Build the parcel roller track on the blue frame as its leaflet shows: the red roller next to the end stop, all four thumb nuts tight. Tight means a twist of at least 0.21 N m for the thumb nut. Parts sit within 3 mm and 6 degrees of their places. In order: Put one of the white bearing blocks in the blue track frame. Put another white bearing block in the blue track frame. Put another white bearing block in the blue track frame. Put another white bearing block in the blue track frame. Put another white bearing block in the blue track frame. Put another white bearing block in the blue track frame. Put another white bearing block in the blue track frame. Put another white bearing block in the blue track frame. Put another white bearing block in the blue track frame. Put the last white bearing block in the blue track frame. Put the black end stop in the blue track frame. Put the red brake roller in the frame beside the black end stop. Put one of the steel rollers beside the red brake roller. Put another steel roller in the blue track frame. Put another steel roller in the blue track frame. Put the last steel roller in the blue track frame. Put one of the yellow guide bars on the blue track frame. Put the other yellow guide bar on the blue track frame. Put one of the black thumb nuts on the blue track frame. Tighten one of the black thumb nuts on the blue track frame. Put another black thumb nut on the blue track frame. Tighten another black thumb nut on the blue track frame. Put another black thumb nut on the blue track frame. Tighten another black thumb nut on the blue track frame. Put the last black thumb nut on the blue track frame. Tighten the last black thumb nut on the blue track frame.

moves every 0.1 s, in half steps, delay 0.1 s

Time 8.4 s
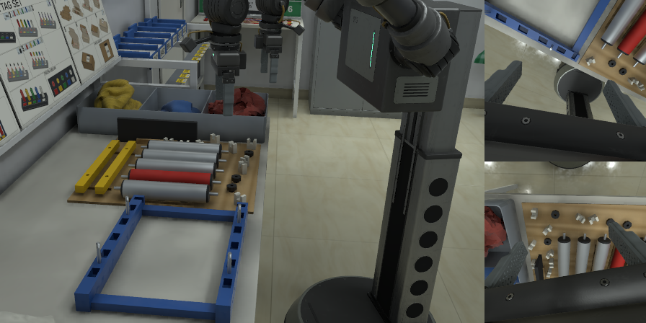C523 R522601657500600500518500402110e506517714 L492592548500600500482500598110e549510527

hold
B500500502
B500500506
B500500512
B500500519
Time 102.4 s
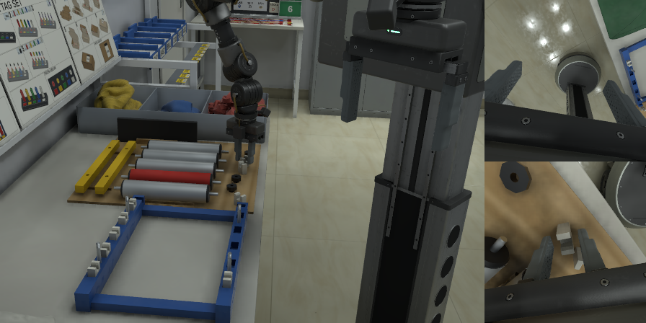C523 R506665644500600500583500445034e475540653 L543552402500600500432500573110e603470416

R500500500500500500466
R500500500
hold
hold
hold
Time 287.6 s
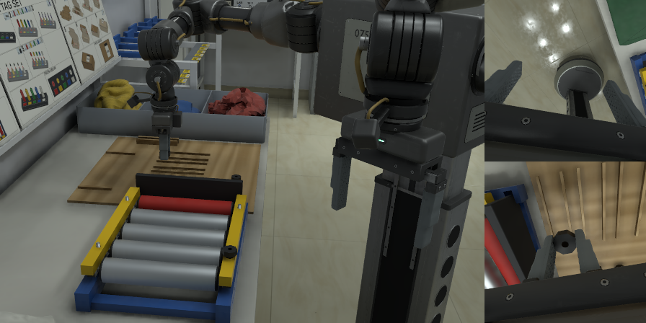C523 R451640584500600500496500600027e463556641 L543582402500600500432500573110e603500416

R473498399500460502500e442490405
R477496408500460500500e453482412
R477496412500460500500e457472411
R477496412500460500500e463468408
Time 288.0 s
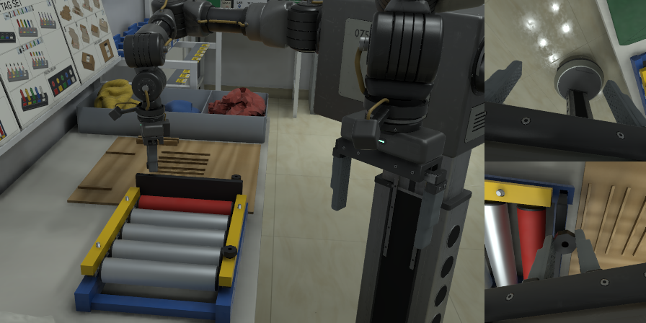C523 R446640567500600500472500596027e454554626 L543582402500600500432500573110e603500416

R477496410498458502500e471466407
R479496408498458500500e476476404
R479498408500460500500e479482408
R478496406500460500500e485476397
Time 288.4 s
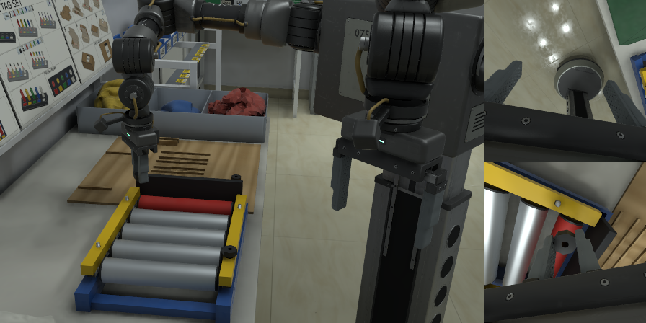C523 R442639547500600500443500582027e447548603 L543582402500600500432500573110e603500416

R478496404500458502500e490472398
R478498402498458502500
R478496402498460500500
R480498400500460500500
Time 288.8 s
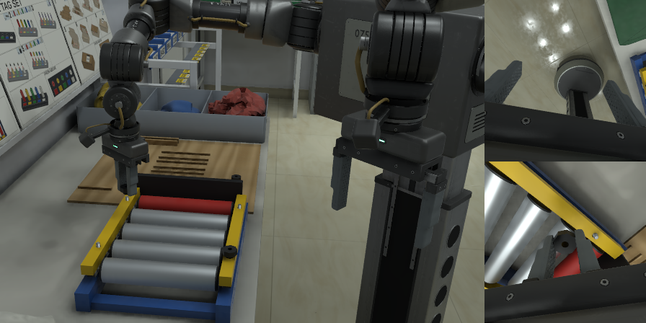C523 R438639531500600500425500566027e446544588 L543582402500600500432500573110e603500416

R480496400500458500500
R479496398500458500500
R480496400498460502500
R480496402498462502500
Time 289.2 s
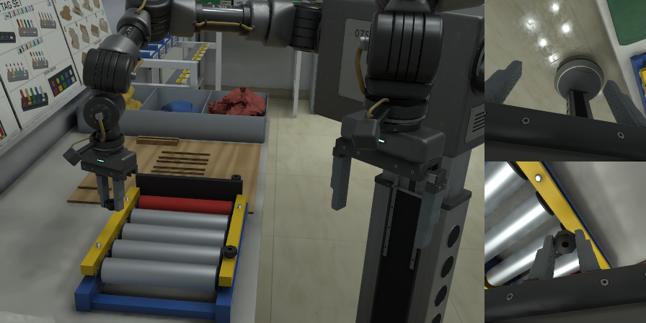C523 R433638511501600500409501542027e448544567 L543582402500600500432500573110e603500416

R484498419498468502500
R487498439500476500500
R493500465500486500500
R495500482
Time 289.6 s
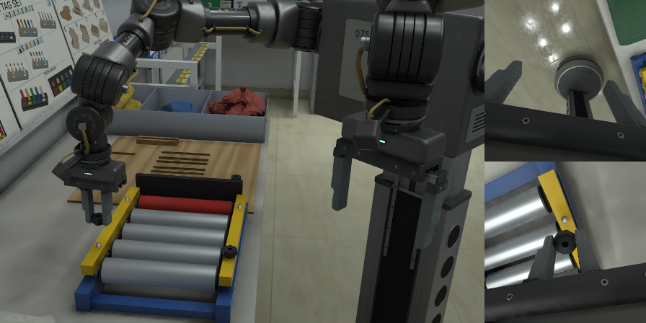C523 R431638496500600500403500523027e453545549 L543582402500600500432500573110e603500416

R497500496500498502500
hold
hold
hold
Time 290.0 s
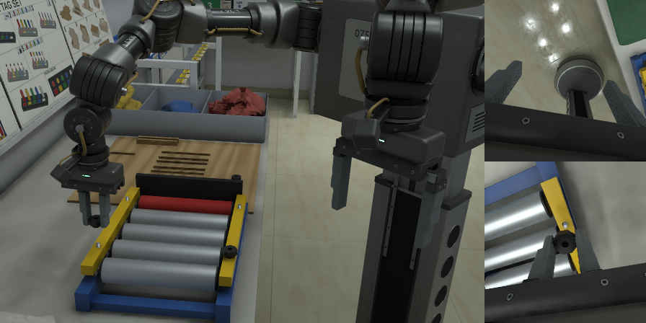C523 R430638494500600500402500521027e455545546 L543582402500600500432500573110e603500416

R500522500
R500542502
R502550502
R500538500
R500524500
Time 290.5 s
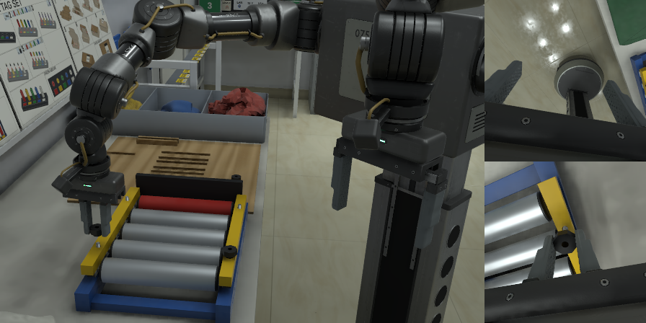C523 R430644494500600500402500521027e455549545 L543582402500600500432500573110e603500416

R500518502
R500514500
R500514502500508500500
R502510500500546498500
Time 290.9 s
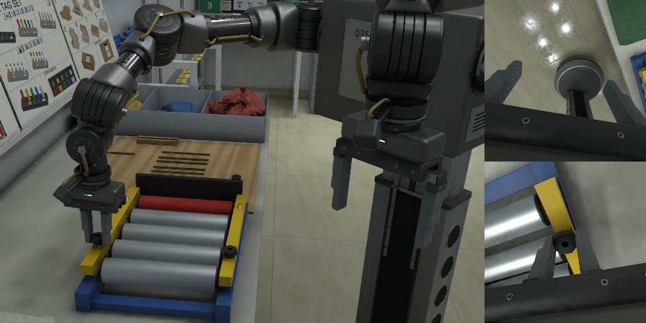C523 R430648495499600500402499521027e455552545 L543582402500600500432500573110e603500416

R502506500500588500500
R502506500500616500500
R502506500500622500500
R502506500498622500500e497522507
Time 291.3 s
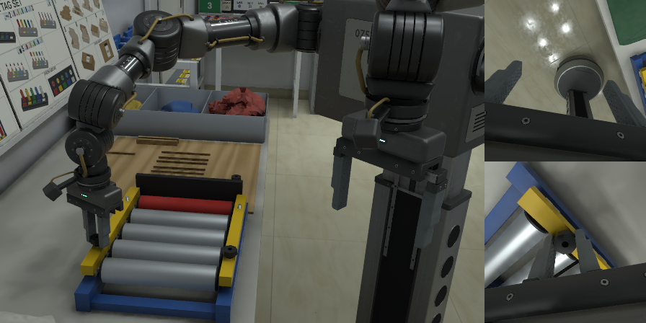C523 R430649495500600500423500564027e455556545 L543582402500600500432500573110e603500416

R502506500498622500500e499512504
R500506500500624500500e502506502
R500506500500624500500e502502502
R500506500500622500500
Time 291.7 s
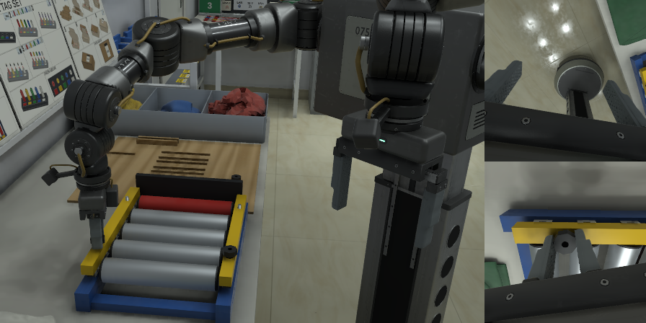C523 R430649494500600500496500600027e455558545 L543582402500600500432500573110e603500415

R500506500500622500500e500502500
R500506500500624500500e500498500
R500506500500624500500e500496500
R502506502500622500500
